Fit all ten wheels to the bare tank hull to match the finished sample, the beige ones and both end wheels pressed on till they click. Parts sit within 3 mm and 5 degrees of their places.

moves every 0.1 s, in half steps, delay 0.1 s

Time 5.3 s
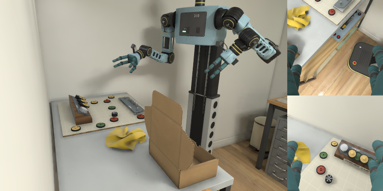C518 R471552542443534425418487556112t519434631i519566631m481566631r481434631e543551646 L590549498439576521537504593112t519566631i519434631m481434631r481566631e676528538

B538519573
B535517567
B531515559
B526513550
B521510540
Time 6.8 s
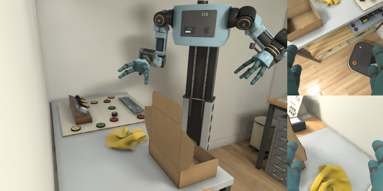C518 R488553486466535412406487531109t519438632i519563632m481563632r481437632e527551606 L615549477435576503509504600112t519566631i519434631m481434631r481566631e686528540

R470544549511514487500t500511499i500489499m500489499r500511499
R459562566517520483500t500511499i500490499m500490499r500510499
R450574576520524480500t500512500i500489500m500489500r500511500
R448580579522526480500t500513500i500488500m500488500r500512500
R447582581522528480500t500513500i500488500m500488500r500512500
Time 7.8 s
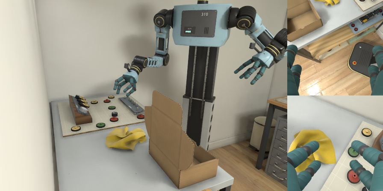C518 R470582514456564438418499558048t519469631i519533631m481533631r481467631e532549615 L615549477435576503509504600112t519566631i519434631m481434631r481566631e686528540

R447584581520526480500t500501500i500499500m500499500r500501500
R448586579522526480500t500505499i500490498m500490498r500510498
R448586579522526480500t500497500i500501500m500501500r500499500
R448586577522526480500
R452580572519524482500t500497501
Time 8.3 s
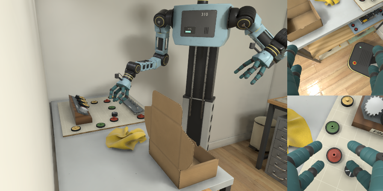C518 R459600530456578456430501571041t519470630i519528631m481528631r481472631e530549614 L615549477435576503509504600112t519566631i519434631m481434631r481566631e686528540

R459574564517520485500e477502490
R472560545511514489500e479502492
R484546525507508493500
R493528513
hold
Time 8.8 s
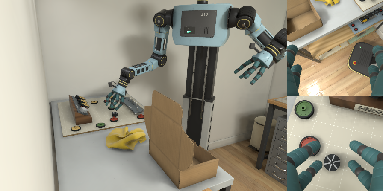C518 R454612539459585466437500577044t519469631i519530631m481530631r481470631e527550613 L615549477435576503509504600112t519566631i519434631m481434631r481566631e686528540

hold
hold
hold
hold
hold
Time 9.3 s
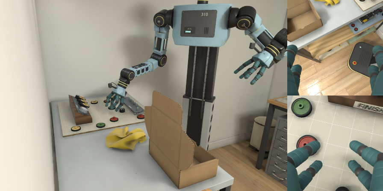C518 R454613539459585467437500577044t519469631i519530631m481530631r481470631e527550613 L615549477435576503509504600112t519566631i519434631m481434631r481566631e686528540

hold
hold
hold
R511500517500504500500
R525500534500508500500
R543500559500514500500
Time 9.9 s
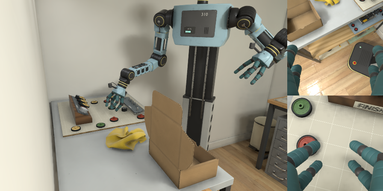C518 R454613540459585467437500578044t519469631i519530631m481530631r481470631e529550614 L615549477435576503509504600112t519566631i519434631m481434631r481566631e686528540

R556500574500518500500
R554500572500518500500e570478540
R543500557500514500500
R525500536
hold
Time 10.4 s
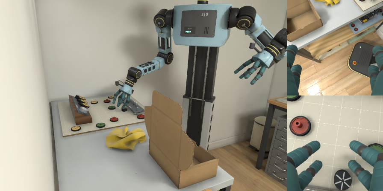C518 R464612553455585471446500584044t519469631i519530631m481530631r481470631e541546621 L616549477435576503509504599112t519566631i519434631m481434631r481566631e686528540

R502502506500502500500
hold
hold
hold
R505500514500508500500
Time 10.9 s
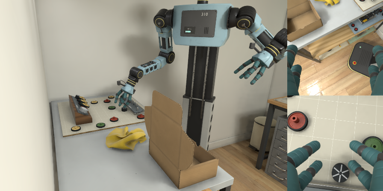C518 R465613554455585472447500585044t519469631i519530631m481530631r481470631e542546621 L615549477435576503509504600112t519566631i519434631m481434631r481566631e686528540

R510502525500518500500
R515514531500522500500
R514526529500520500500
R510538519500514500500
R505540512
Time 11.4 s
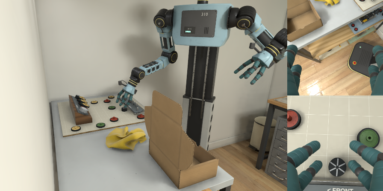C518 R467615558452585477456500590044t519470631i519530631m481530631r481470631e548545619 L615549477435576503509504600112t519566631i519434631m481434631r481566631e686528540

R500530504
hold
hold
R500502502t500505500i500495500m500495500r500505500
hold
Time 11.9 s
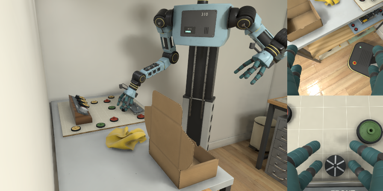C518 R467620559452585478459500591044t519470631i519530631m481530631r481470631e548546617 L615549477435576503509504600112t519566631i519434631m481434631r481566631e686528540

Rt500505500
Rt500505500i500495500m500495500r500505500
Rt500502500i500499500m500499500r500501500
Rt500506498i500491498m500491498r500509498
Rt500512496i500481494m500480494r500520494
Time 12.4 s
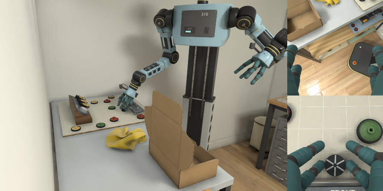C518 R467620559452585478459500591031t519477631i519524631m481525631r481475631e548546617 L615549477435576503509504600112t519566631i519434631m481434631r481566631e686528540

Rt500517493i500473489m500471488r500529488
R498498502t500511495i500482492m500475490r500525490
R498484504t500491504i500513505m500498501r500502501
R499468510500504500500
R497450538500514500500t500490504r500503500e522486518
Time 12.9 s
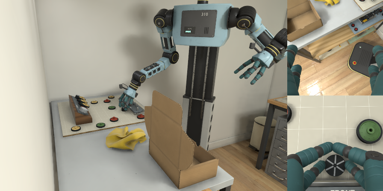C518 R467618559452585478459500591008t519485629i519510627m481524631r481476631e549545618 L615549477435576503509504600112t519566631i519434631m481434631r481566631e686528540

R494442571500526500500e534478523
R493444603500538500500m500495499r500505499e541472531
R490452621500544500500r500505499e534466541
R489462631500548500500i500501500m500494498r500506498e531466540
R489470635502550500500e531468530
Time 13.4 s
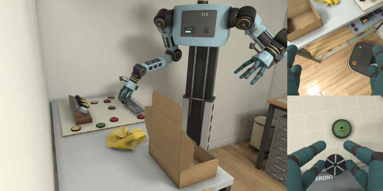C518 R466608575448585488478501598026t519479631i519521631m481524632r481476632e556540625 L615549477435576503509504600112t519566631i519434631m481434631r481566631e686528540

R489478635502550500500m500493498r500507498e525470530
R489484633502550500500e517472533
R491498627502546500500r500508498e512478525
R492510615502542500500m500492498e509488511
R493524583500530500500e506498498
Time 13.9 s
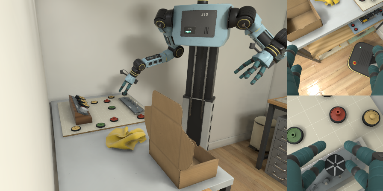C518 R464604602448585506511500599026t519479631i519521631m481524632r481476631e559534630 L615549477435576503509504599112t519566631i519434631m481434631r481566631e686528540

R496534550500520500500m500491497r500509498e501506492
R498528520
Rm500491497r500510498
Rm500490497
R500502500r500511497
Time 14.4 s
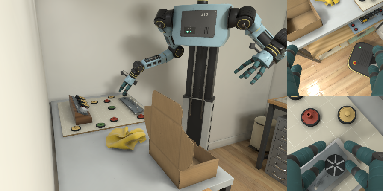C518 R464609611449585512523500597026t519479631i519521631m481523631r481476632e559535629 L615549477435576503509504599112t519566631i519434631m481434631r481566631e686528540

hold
Rm500490497r500512497
Rm500489497
R500504500r500512497
R500508500r500513496
R500516500m500488497
R500522500
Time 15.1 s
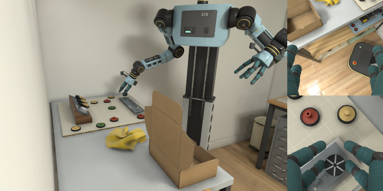C518 R464610611449585512523500597026t519479631i519521631m481523631r481476632e559536629 L615549477435576503509504599112t519566631i519434631m481434631r481566631e686528540

R498528500r500514496
R500526500m500487497
hold
Rm500486497r500515496
hold
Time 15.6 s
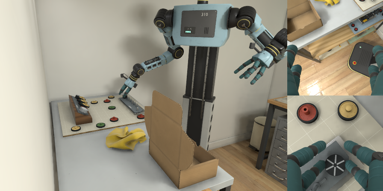C518 R464615611449585512523500597026t519479631i519521631m481524631r481477631e558537627 L615549477435576503509504599112t519566631i519434631m481434631r481566631e686528540

hold
Rt500491500i500509500m500495497r500505497
Rm500496497r500504497
Rm500498497r500503497
Rm500498498r500502498
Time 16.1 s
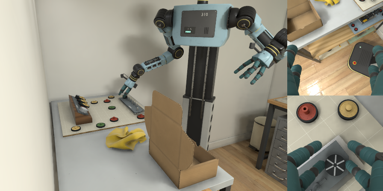C518 R464615611449585512523500597042t519470631i519529631m481524630r481476630e558537627 L615549478435576503509504599112t519566631i519434631m481434631r481566631e686528540

Rm500499499r500501499
Rm500500499r500500499
R500494502m500501500r500499500
R498488502m500502500r500498500
R498480502m500503501r500498501
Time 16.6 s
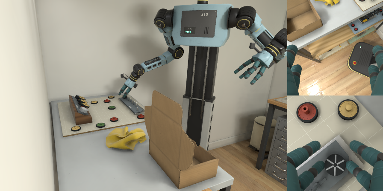C518 R464614611449585512523500597044t519470631i519530631m481526630r481474629e558537627 L615549477435576503509504599112t519566631i519434631m481434631r481566631e686528540

R498476502m500504501r500496501
R498478500m500504501r500496501
Rr500497501
hold
hold
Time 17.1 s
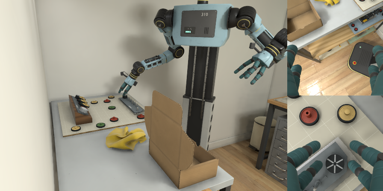C518 R464610611449585512523500597044t519470631i519530631m481530631r481470631e559536628 L615549477435576503509504599112t519566631i519434631m481434631r481566631e686528540

Rt500512500i500488500m500489500r500512500
Rr500512500
Rt500512500i500488500m500489500r500512500
Rt500505500i500495500m500490500r500505500
Rt500505500i500495500m500496500r500505500
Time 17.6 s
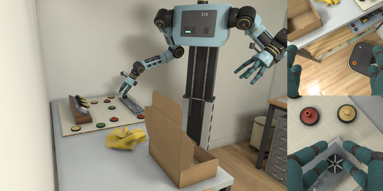C518 R464610611449585512523500597019t519483631i519518631m481518631r481482631e559536628 L615549477435576503509504599112t519566631i519434631m481434631r481566631e686528540

Rt500504500i500495500m500496500r500505500
Rt500504499i500495499m500496499r500505499
Rt500510496i500485494m500486494r500514494
R498504502t500503499i500495499m500496499r500504499
R498510502t500506498i500490496m500492497r500509496
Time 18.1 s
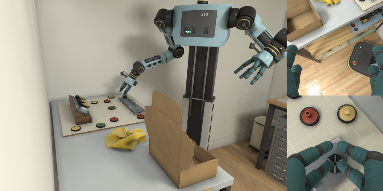C518 R464610611449585512523500597000t519492629i519507628m481508628r481493628e559536628 L615549477435576503509504599112t519566631i519434631m481434631r481566631e686528540

R498516500t500495502i500506503m500505503r500494503e494502501
R498518500m500505503e492504501
R496518500
R496522502m500506503r500493503
R496524502m500507503r500492503
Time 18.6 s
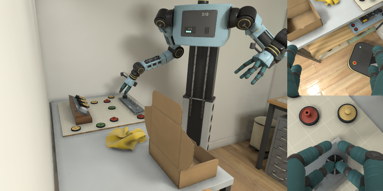C518 R464612611448585512522500597009t519487631i519512631m481508629r481493629e558536628 L616549477435576503509504599112t519566631i519434631m481434631r481566631e686528540

Rm500508504r500491504
R496518502m500510504r500490504
R498508502m500511505r500489505
R500496502m500512505r500487505
R500482500m500513505r500486505
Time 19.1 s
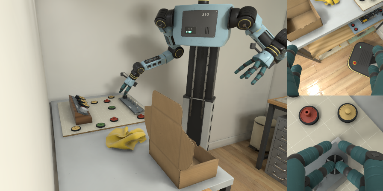C518 R464612611449585511522500597009t519487631i519512631m481509630r481491630e558536629 L616549478435576503509504599112t519566631i519434631m481434631r481566631e686528540

R500478500m500512505r500487505
R500480500m500504501r500496501
Rm500496499r500504499
Rm500494498r500507498
Rm500495498r500506498
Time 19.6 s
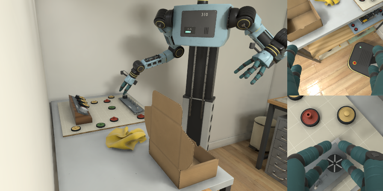C518 R464609611449585512523500597009t519487631i519513631m481516633r481483633e559535629 L616549477435576503509504599112t519566631i519434631m481434631r481566631e686528540

Rm500497498
Rm500498499
hold
hold
R498502500
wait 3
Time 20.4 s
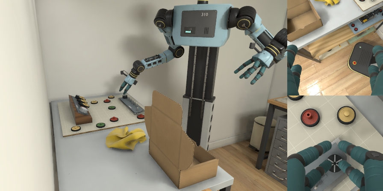C518 R464609611449585512523500597009t519487631i519513631m481513631r481486631e559535629 L615549477435576503509504599112t519566631i519434631m481434631r481566631e686528540

R498512500
R498524500
R496532500
R496530500e490508497
R496526500e490506499
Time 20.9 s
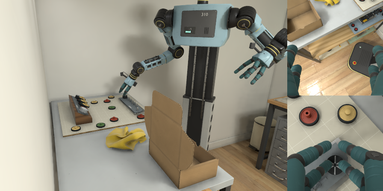C518 R463611611448585512523500597009t519487631i519513631m481513631r481487631e558536628 L616549477435576503509504599112t519566631i519434631m481434631r481566631e686528540

R496530502
hold
R496528502
R498518502
R500504502m500499502
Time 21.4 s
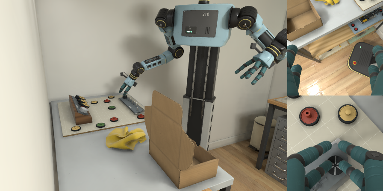C518 R463612611448585511522500597009t519487631i519513631m481514630r481487630e557536629 L616549478435576503509504600112t519566631i519434631m481434631r481566631e686528540

R502490502r500500502
R502480500
R502478500
hold
Rm500500499r500500499
